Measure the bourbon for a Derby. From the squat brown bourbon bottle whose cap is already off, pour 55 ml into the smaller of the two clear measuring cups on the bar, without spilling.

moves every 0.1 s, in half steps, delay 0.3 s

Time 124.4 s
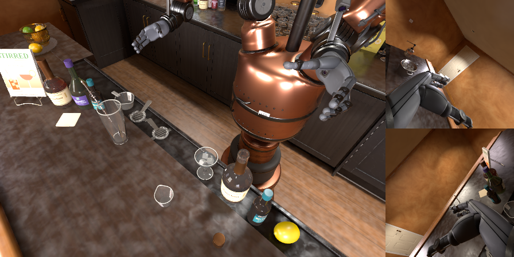C547 R468584426499501400407536502081t513490603i518589604m503590605r489590602e518507491 L551552323411494455456484588081t513510603i518411604m503411605r489410602e629500386

hold
Rt500499500i500502500
Rt500493497i500508496m500505498r500502499
Rt499487493i500516491m500512493r500508496
Rt500483489i500517489m500514491r500515491
Rt499486489i500515488m500513490r500516489
Rt501491492i500510491m500511492r500510492
Ri500505494r500507494
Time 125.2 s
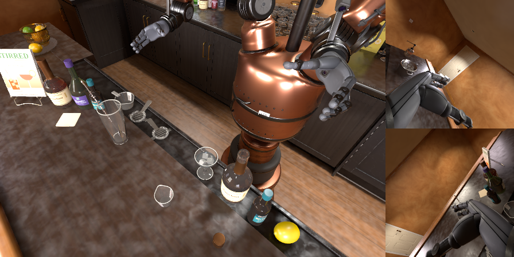C547 R468584426499501400407536502081t512477597i518600599m503600599r489598598e518507491 L551552323411494455456484588081t513510603i518411604m503411605r489410602e629500386

Rm500503497r500504496
Rt500500499i500499501m500499501r500501500
R504502485t500505504i500494505m500494504r500495504
R512508461501502502500i500494505m500495504
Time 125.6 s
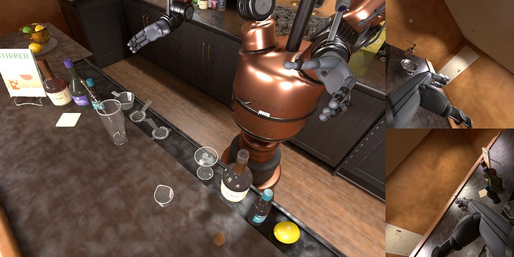C547 R468584426499501400407536502081t513469589i518610590m503610591r489610589e518507491 L551552323411494455456484588081t513510603i518411604m503411605r489410602e629500386

R524512434503504505500m500496503
R529516416504506507500t500502502i500498501
R535520407504506507500t500502501
R541520406504506507500t500500499i500498501m500499500
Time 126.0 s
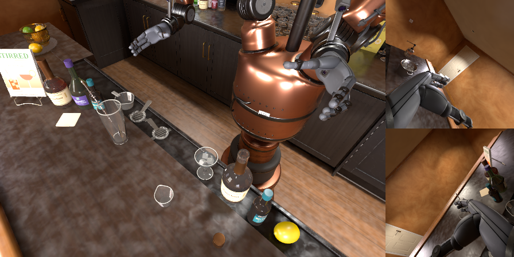C547 R470585421498502400406535503081t513473593i518605595m503605595r489606592e517508489 L551552323411494455456484588081t513510603i518411604m503411605r489410602e629500386

R543520409504506507500t500505503i500495503m500497502
R546522410504506507500t499500500i500499500m500499500 L501498502
R550522412504506507500t500504503i500497501m500498501
R554522414503508508500t500498499i500503498m500502499
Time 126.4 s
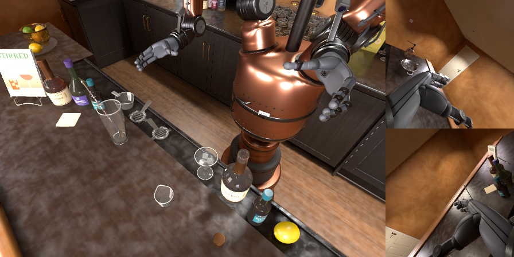C547 R478590399493506400405529509081t513475594i518602596m503603596r489605593e511512472 L551552323411494455456484588081t513510603i518411604m503411605r489410602e629500386

R557524416503508508500e514530402
R561526421504508507500e522532404
R566524425506508508500
R571524429506508508500
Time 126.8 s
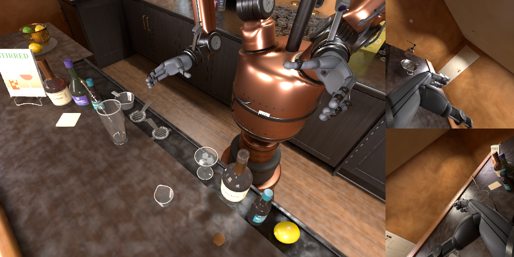C547 R488595383488508401404524514081t513476595i518601596m503603597r489605593e511517457 L551552323411494455456484588081t513510603i518411604m503411605r489410602e629499386

R576528433506508508500
R579528438506508508500
R584528446506508508500
R589528453506508508500
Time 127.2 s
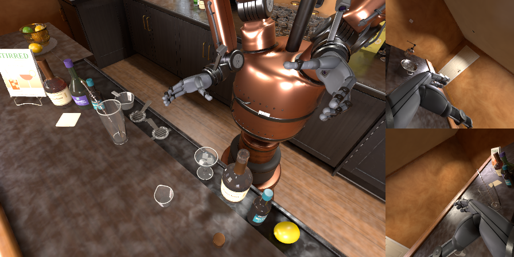C547 R504601365481512403404516521081t513475594i518603595m503604596r489605593e519527433 L551552323411494455456484588081t513510603i518411604m503411605r489410602e629500386

R593528460506508508500
R593528467506506508500
R592526475506506508500
R586524481504506507500
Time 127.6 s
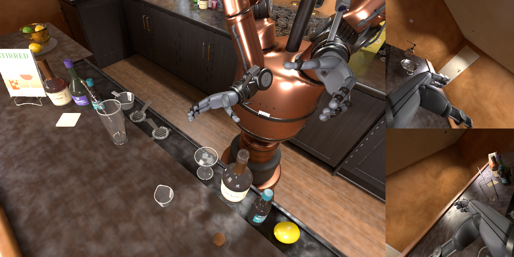C547 R522608355474515405404508527081t513475594i518603595m503604596r489605593e531536417 L551552323411494455456484588081t513510603i518411604m503411605r489410602e629500386

R574520489504506507500e564528467
R559516495503504505500e566516476
R537508497e549504487
R516504499500502500500
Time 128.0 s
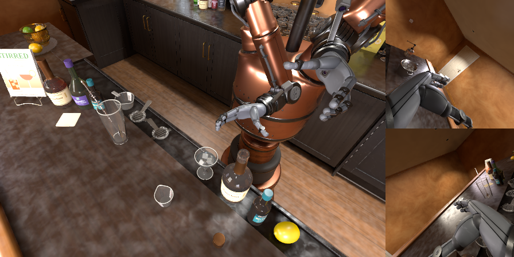C547 R539613351470517406405502531081t513475594i518603595m503604596r489605593e541543410 L551552323411494455456484588081t513510603i518411604m503411605r489410602e629500386

hold
hold
hold
hold
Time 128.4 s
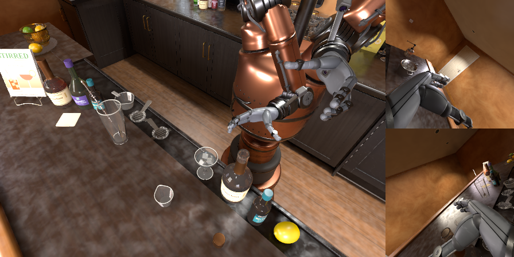C547 R545614351467517407406500533081t513475594i518603595m503604596r489605593e551545406 L551552323411494455456484588081t513510603i518411604m503411605r489410602e629499386

R498518497t500504503i500496503m500495503r500495504
R494540492
R489560488
R488572486i500499500m501500500
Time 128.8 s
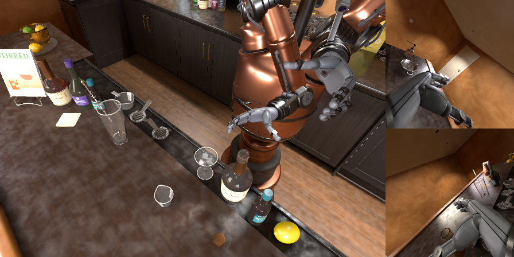C547 R545615351467517407406500533081t513475594i518603595m503604596r489605593e551545406 L551552323411494455456484588081t513510603i518411604m503411605r489410602e629499386

R491578487t500511505i500494503m500497501
R492578488t500501501i500501500m500501500
R493578490t500508503i500495503m500497502
R494578492t500495497i500502499m500501500
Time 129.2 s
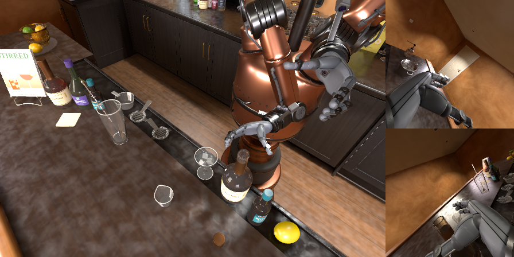C547 R543630347467517407406500534081t513481599i517598598m504600599r489600596e553559402 L551552323411494455456484588081t513510603i518411604m503411605r489410602e629499386

R497580492t500496498
R497578492
R496570491
R495562489
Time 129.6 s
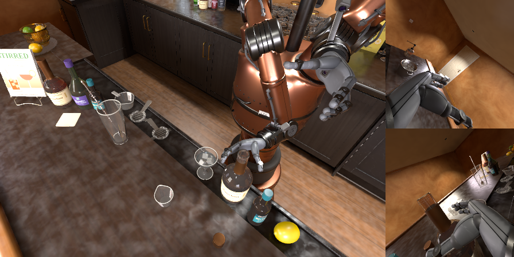C547 R542648345467517407406500534081t513481599i518598599m503599599r489600596e555575401 L551552323411494455456484588081t513510603i518411604m503411605r489410602e629499386

R495546489
R498530489
R498514494
hold
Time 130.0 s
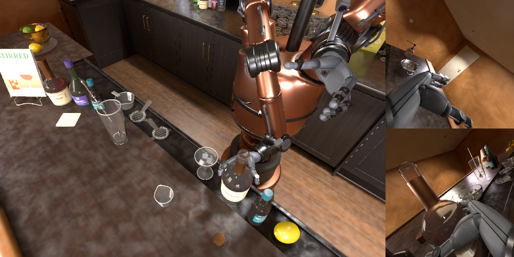C547 R541660343467517407406500534081t513480598i518599598m503600599r489600596e557586401 L551552323411494455456484588081t513510603i518411604m503411605r489410602e629499386

R500500500
hold
Rt500503502i500496503m500496503r500494503
R500500500t500505503
R500502500i500501500m500495503r500495503
Ri500501499m500495503r500496503
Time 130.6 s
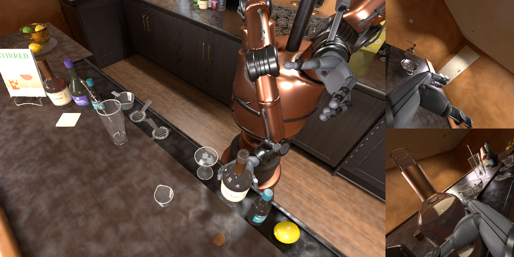C547 R541663342467517407406500534081t513480598i518599598m503600599r489600596e558590402 L551552323411494455456484588081t513510603i518411604m503411605r489410602e629499386

Rm500495503r500496502
Rt500505502m500495502r500495502
Rt500505502m500494501r500498501
Rm500499500r500499500
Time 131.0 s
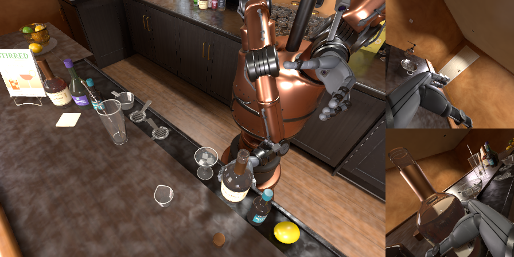C547 R541664342467517407406500534081t513485601i518599599m504593604r489593601e558591402 L551552323411494455456484588081t513510603i518411604m503411605r489410602e629499386

Rt500505501i500496502m500497500r500499500
Rt500520503i500488504m500492501r500496501
Rt501535502i499480506m500486502r500494502
Rt501536500i499480505m500484502r500492502
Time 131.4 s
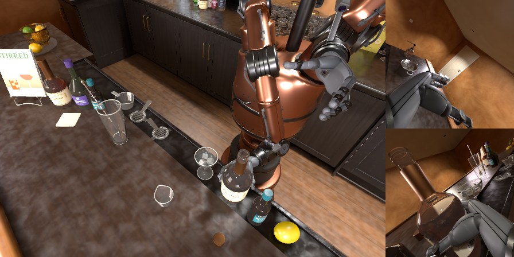C547 R541664342467517407406500534081t512488602i518599599m504592604r490592601e558591402 L551552323411494455456484588081t513510603i518411604m503411605r489410602e629499386

Ri500483504m500484501r500492502
Rr500491502
Rm500484501
Ri500485504r500490502
R502500499500498500500
hold
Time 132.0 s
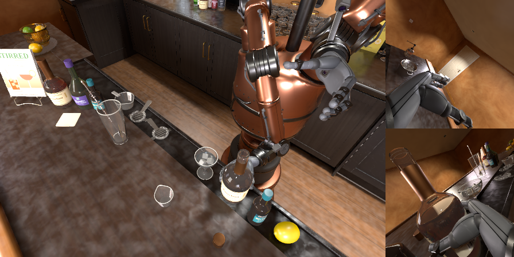C547 R541664342467517407406500534081t513494603i517592601m503590605r489590602e558591402 L551552323411494455456484588081t513510603i518411604m503411605r489410602e629499386

hold
Rm500483501r501492502
hold
hold
R498494501
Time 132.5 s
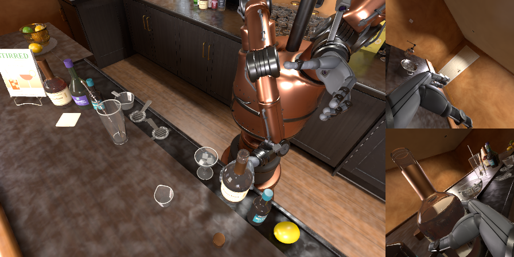C547 R541664342467517407406499533081t513495604i517594600m503592604r489591601e559591402 L551552323411494455456484588081t513510603i518411604m503411605r489410602e629499386

R498488501t499532500m500481502r500490503
R497478499
R500468500
R501462502t502532500r502488503
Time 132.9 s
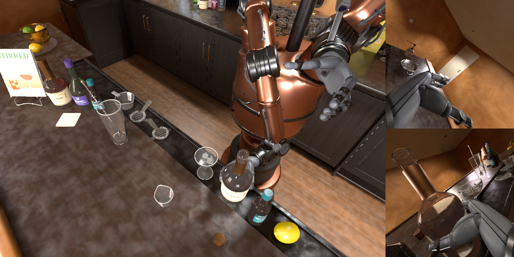C547 R541663342468517407406500533081t513495604i517594600m503592604r489592601e559591402 L551552323411494455456484588081t513510603i518411604m503411605r489410602e629499386

R501458502
R501462502
R501470502
R501484502t504531500
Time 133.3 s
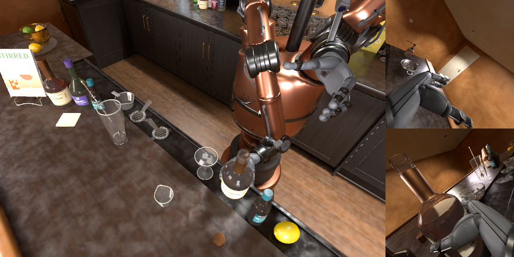C547 R541657342468517407406500533081t509495604i516594600m501592605r488593601e557584401 L551552323411494455456484588081t513510603i518411604m503411605r489410602e629499386

hold
hold
hold
hold
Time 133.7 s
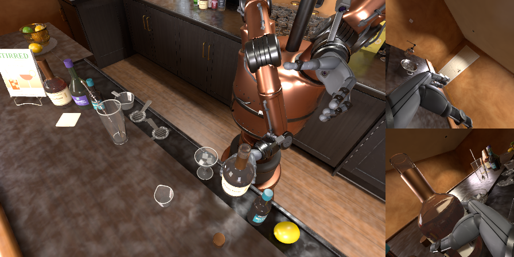C547 R541654342468517407406500533081t510495604i516594600m501592605r488593601e556581401 L551552323411494455456484588081t513510603i518411604m503411605r489410602e629499386

hold
R501494504
hold
hold
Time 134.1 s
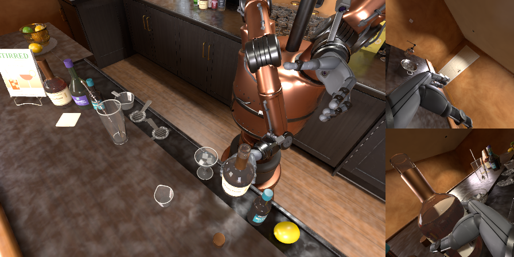C547 R541654342468517407406500533081t510495604i516594600m501592605r488592601e556581401 L551552323411494455456484588081t513510603i518411604m503411605r489410602e629499386

R501494502
hold
R500494500t505531500m503480501r501487503
R494490494498500494500
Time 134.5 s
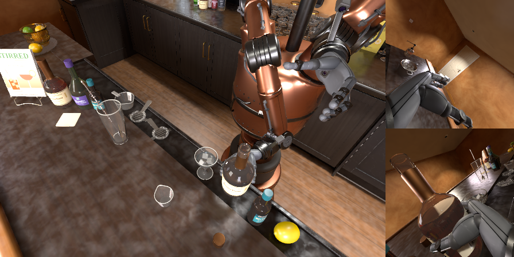C547 R541654342468517407406500533081t510495604i516594600m501592605r488592601e556581401 L551552323411494455456484588081t513510603i518411604m503411605r489410602e629499386

R485484488495500489500
R479482483492500481500
R477484479490498473500
R475488476487498470500
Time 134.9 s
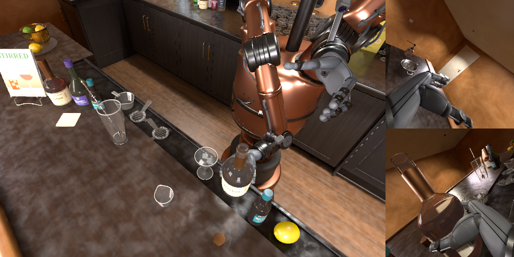C547 R540653341468517407406503533081t512495604i516594600m502592605r488592601e555580401 L551552323411494455456484588081t513510603i518411604m503411605r489410602e629499386

R476490478487500470500t502530500i500484505r502487503
R474492479489500469500
R476494478489498469500
R477496479488498467500
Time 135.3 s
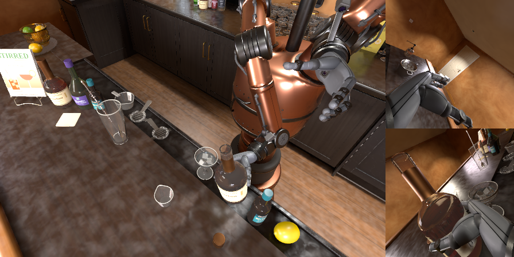C547 R535651336472515405408524531081t512495604i516594600m502592605r488592601e548576402 L551552323411494455456484588081t513510603i518411604m503411605r489410602e629499386

R478498481488500467500
R478500481487500470500
R479502483487498470500
R479500483489498469500
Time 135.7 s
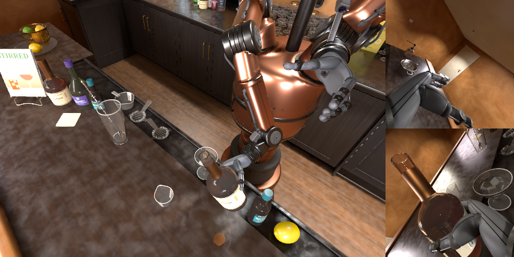C547 R529651331475513404417548528081t512495604i516595600m502592605r488592601e540573404 L551552323411494455456484588081t513510603i518411604m503411605r489410602e629499386

R480500484489498469500
R483504485488498467500
R484506487488500467500t501529500m503479502
R484504487487500470500
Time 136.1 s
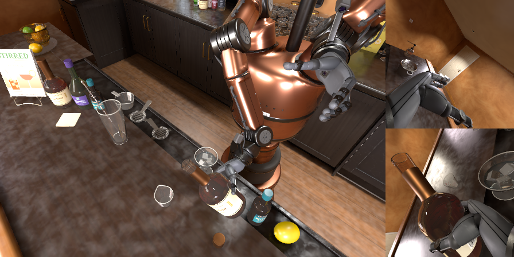C547 R524653326479509403433571521081t512496604i516595600m502592605r488592601e530573408 L551552323411495455456484588081t513510603i518411604m503411605r489410602e629499386

R486504490488498472500
R489504491491498475500
R491502494491498479500
R495500496495500484500
